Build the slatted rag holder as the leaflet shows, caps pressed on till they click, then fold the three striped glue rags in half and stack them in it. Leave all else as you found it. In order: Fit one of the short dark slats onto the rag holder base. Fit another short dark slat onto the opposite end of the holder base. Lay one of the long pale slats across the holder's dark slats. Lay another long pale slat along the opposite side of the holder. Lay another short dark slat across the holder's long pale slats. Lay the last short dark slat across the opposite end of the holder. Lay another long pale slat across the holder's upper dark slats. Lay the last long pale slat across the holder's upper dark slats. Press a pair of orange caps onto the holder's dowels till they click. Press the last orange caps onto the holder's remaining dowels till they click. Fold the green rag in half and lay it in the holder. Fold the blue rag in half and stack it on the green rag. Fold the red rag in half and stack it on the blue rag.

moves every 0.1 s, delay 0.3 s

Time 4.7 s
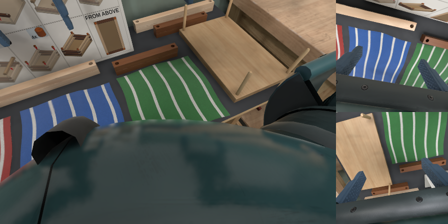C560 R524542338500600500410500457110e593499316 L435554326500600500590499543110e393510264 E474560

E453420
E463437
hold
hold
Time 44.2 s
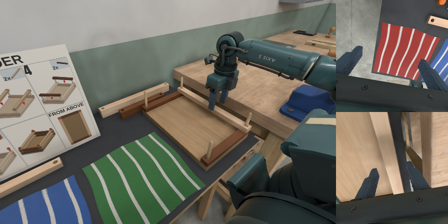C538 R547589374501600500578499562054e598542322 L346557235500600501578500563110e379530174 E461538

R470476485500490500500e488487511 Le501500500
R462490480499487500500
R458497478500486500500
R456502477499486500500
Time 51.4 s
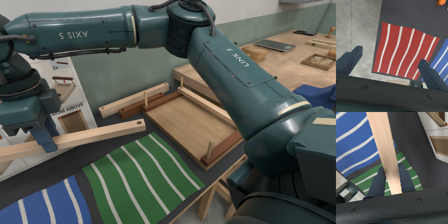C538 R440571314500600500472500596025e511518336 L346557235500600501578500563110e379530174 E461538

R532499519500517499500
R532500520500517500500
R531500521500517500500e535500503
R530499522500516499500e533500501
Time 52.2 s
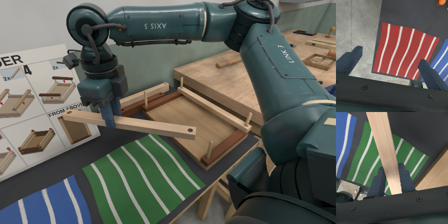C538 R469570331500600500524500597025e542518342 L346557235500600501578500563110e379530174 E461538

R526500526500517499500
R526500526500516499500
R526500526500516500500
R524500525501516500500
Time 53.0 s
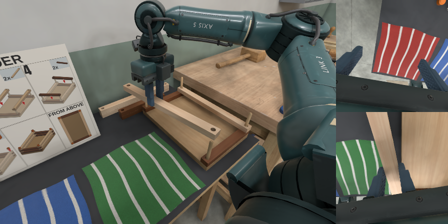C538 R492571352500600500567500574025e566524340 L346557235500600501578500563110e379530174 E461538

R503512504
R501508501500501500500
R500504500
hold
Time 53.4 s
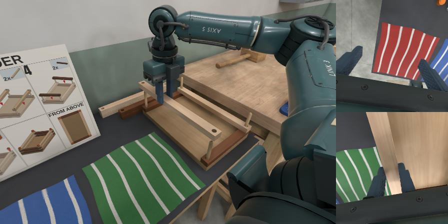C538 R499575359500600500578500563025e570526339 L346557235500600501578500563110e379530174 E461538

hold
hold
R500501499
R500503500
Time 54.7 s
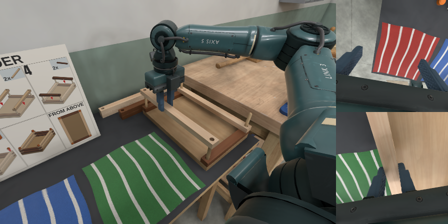C538 R499582359501600500578500562025e571528339 L346557235500600501578500563110e379530174 E461538

R500519500
R500515500
R500510500
R500507500
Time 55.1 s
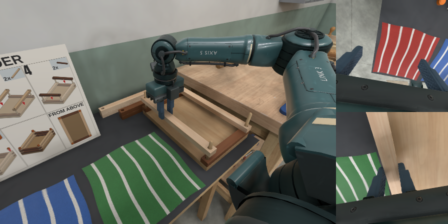C538 R499591359501600500578500562025e571531340 L346557235500600501578500563110e379530174 E461538

R500506500
hold
hold
hold
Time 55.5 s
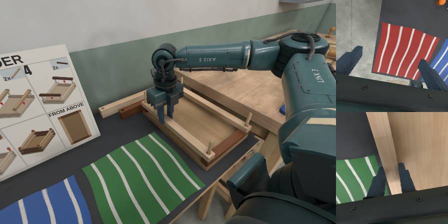C538 R499595359501600500578500562025e571533340 L346557235500600501578500563110e379530174 E461538

R500500500500500500513
hold
hold
hold
hold
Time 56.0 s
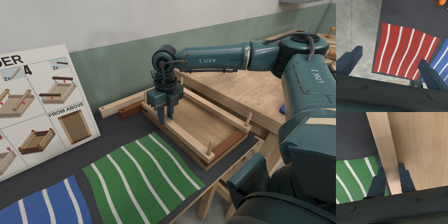C538 R499596359500600500578500562030e571533340 L346557235500600501578500563110e379530174 E461538

hold
R500497500
R500493500
R500486500e500493499
R500480500e502491498
R500472500e501490498
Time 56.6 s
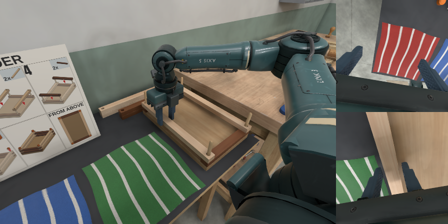C538 R500596359501600500578500562038e571533340 L346557235500600501578500563110e379530174 E461538

R499466501500499500500
R495466503500494500500
R492470506500489500500
R489480508500486500500
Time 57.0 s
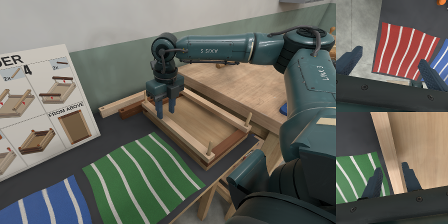C538 R500587359500600500579500562038e571530339 L346557235500600501578500563110e379530174 E461538

R488490509500484500500
R488497510500484500500
R487499510500484500500
R487500510500483500500
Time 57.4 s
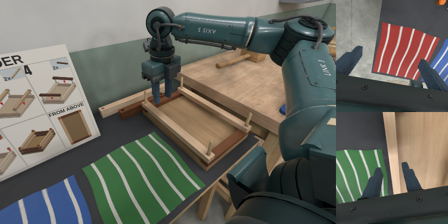C538 R496574362500600500569500573038e567526340 L346557235500600501578500563110e379530174 E461538

R488500510500483500500
R488500509501484500500
R488501509501484500500
R488501510500484500500e486497502
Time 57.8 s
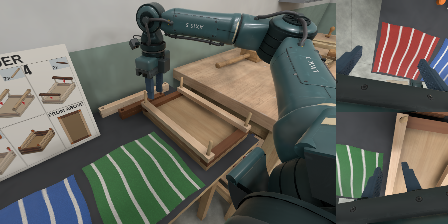C538 R491573366500600499548500588038e560525342 L346557235500600501578500563110e379530174 E461538

R487500510500483500500
R487500509500483501500
R488500510500483501500
R488500510500484500500
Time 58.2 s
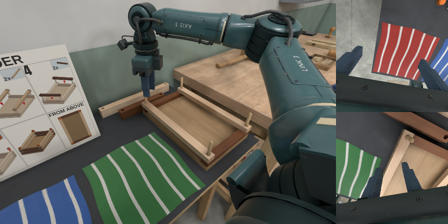C538 R485573371501600500524500597038e554524343 L346557235500600501578500563110e379530174 E461538

R487500509501484500500
R487501509501484500500
R488501510500483500500
R488500510500483500500
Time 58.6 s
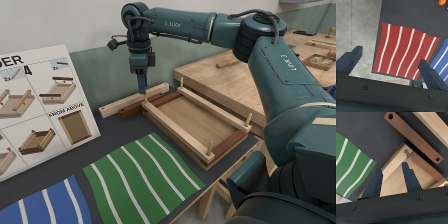C538 R480573375501600499498501600038e547525344 L346557235500600501578500563110e379530174 E461538

R488500510500483500500
R488501509500484500500
R488502509501484501500
R488504509501485501500
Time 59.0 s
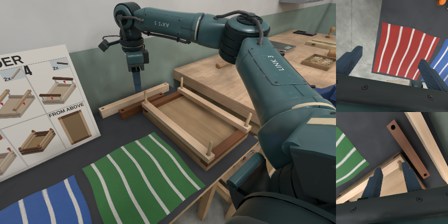C538 R474573379501600500473501596038e539525344 L346557235500600501578500563110e379530174 E461538

R489507509500486500500
R491513507500488500500
R493519506501490500500
R496526503
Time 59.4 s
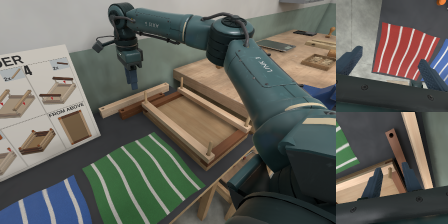C538 R469574384500600500450500586038e532526344 L346557235500600501578500563110e379530174 E461538

R499529501500498500500
R501527501
R500522500
R500515499
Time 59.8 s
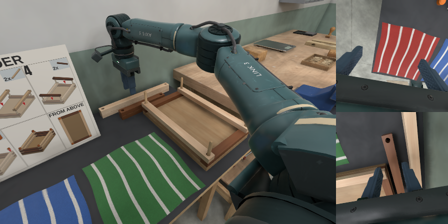C538 R466583386501600500438500578038e527531344 L346557235500600501578500563110e379530174 E461538

R500509500
R500504500
hold
hold
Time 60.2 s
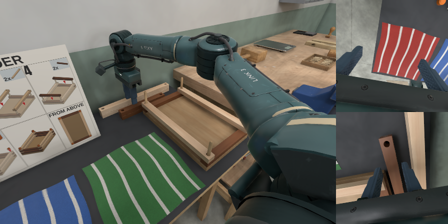C538 R466592386501600500437501578038e528535345 L346557235500600501578500563110e379530174 E461538

hold
R500502500
R500505500
R500509501
R500512501
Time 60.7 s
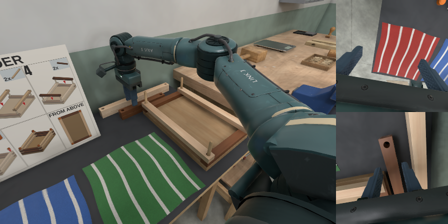C538 R466594386501600500437501578038e528536345 L346557235500600501578500563110e379530174 E461538

R500514500500501500500
R500513500
R500510500
R500506500
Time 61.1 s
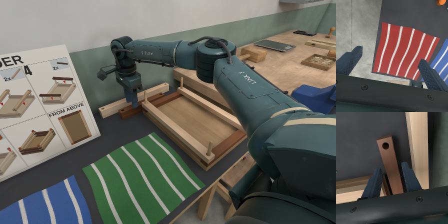C538 R466597386501600500437501578038e527537345 L346557235500600501578500563110e379530174 E461538

R500503500
hold
hold
hold
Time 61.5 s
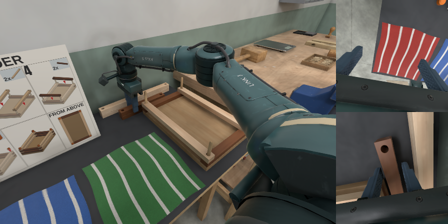C538 R466602386501600500438500578038e527539345 L346557235500600501578500563110e379530174 E461538

R500499500500500500479
hold
R500500500
hold
hold
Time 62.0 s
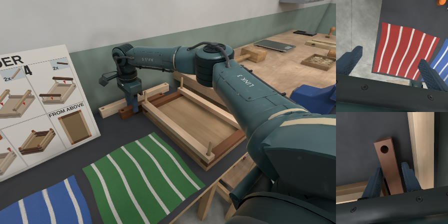C538 R466602386501600500438500578033e527539345 L346557235500600501578500563110e379530174 E461538

hold
R500500500500500500490
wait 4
R500497500
R500494500
R500487500e501490499
R500481500
R500474500
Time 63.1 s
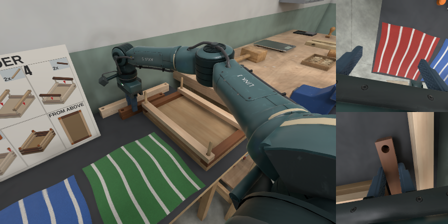C538 R466602386501600500438500578025e527539345 L346557235500600501578500563110e379530174 E461538

R500469500
R500466501
R500465501
R505467501
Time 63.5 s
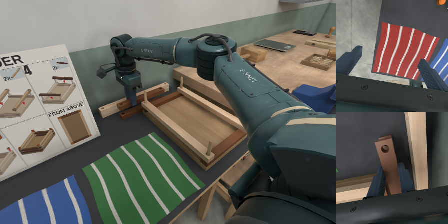C538 R466593386501600500438500578025e528535345 L346557235500600501578500563110e379530174 E461538

R513471503
R526483506
R536495508
R539500508
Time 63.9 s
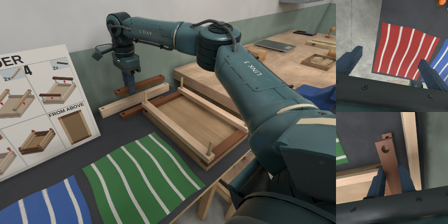C538 R467578387501600500438500578025e528528344 L346557235500600501578500563110e379530174 E461538

R534501507
R525504505
R516508503
R508509502
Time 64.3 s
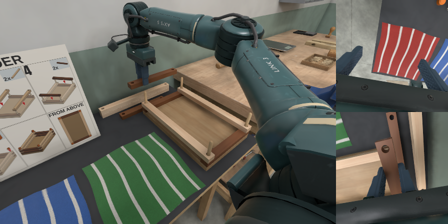C538 R481574389500600500438500579025e540527345 L346557235500600501578500563110e379530174 E461538

R503507501
R501504500
R500502500500501500500
hold
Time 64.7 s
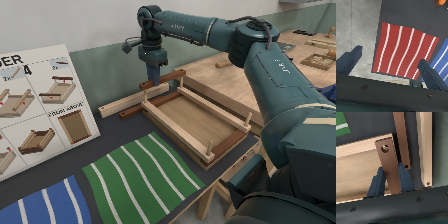C538 R489576391501600500438500579025e547528345 L346557235500600501578500563110e379530174 E461538

hold
R500501500
R500503500
R500505500
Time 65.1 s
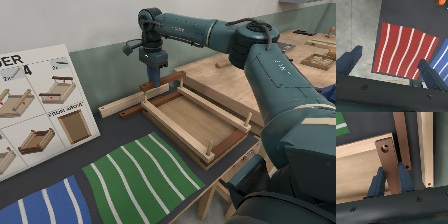C538 R489578391501600500439501579025e547529345 L346557235500600501578500563110e379530174 E461538

R500506500
R500506500
R500506500
R500509500
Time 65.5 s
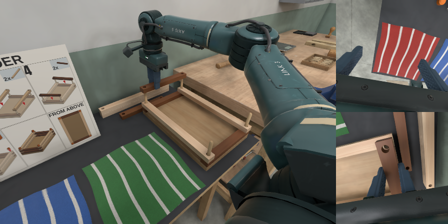C538 R489580391501600500439501579025e547529345 L346557235500600501578500563110e379530174 E461538

R500512500
R500516500
R500517500
R500515500
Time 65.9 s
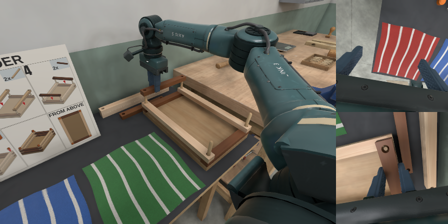C538 R489584391501600500439501579025e547531345 L346557235500600501578500563110e379530174 E461538

R500511500
R500507500
R500506500
hold
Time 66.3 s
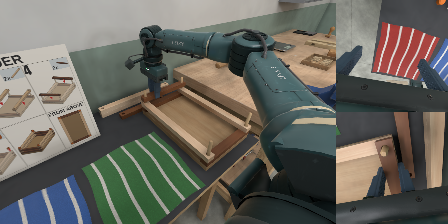C538 R489590391501600500439501579025e547534346 L346557235500600501578500563110e379530174 E461538

hold
R500500500
hold
R500500500500500500514
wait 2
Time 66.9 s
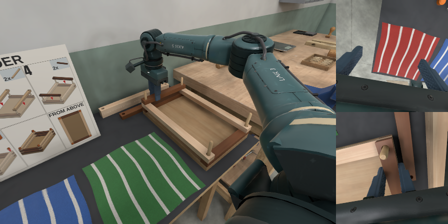C538 R489592391501600500439501579025e548535346 L346557235500600501578500563110e379530174 E461538

hold
hold
hold
R500497500
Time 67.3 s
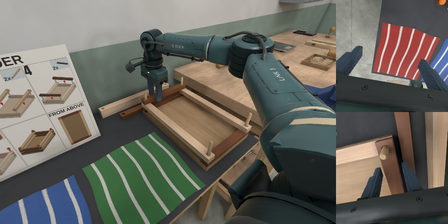C538 R489592391501600500439501579039e548535346 L346557235500600501578500563110e379530174 E461538

R500493500e500493499
R500486500
R500480500
R498473500
R494469499
R480475495
